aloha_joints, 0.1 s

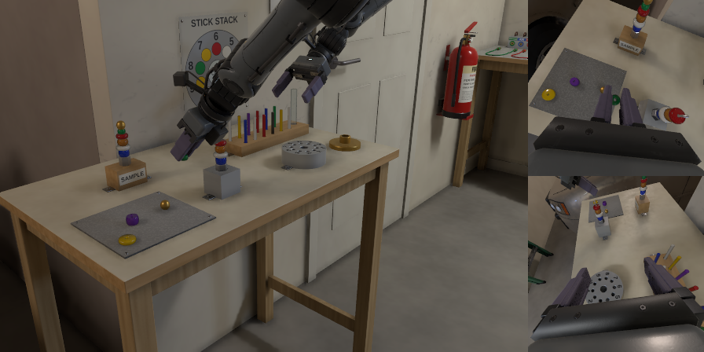R joints 48 47 -92 93 -16 12 -137, 441 -74 171, 17 81 -57, 98 -21 -1, 94. L joints 2 57 -45 102 -2 -36 -112, 469 348 130, 66 0 -75, 0 -100 0, 18. Torso joints 670. Base. Camera -189 1100 469, 48 -79 -37, -85 -52 -1
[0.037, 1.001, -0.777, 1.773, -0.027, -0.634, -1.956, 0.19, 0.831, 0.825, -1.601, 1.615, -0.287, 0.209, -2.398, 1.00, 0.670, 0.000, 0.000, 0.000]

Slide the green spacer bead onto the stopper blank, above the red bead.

[0.059, 1.009, -0.790, 1.881, -0.076, -0.682, -1.979, 0.10, 0.832, 0.825, -1.600, 1.615, -0.287, 0.209, -2.398, 1.00, 0.670, 0.000, 0.000, 0.000]
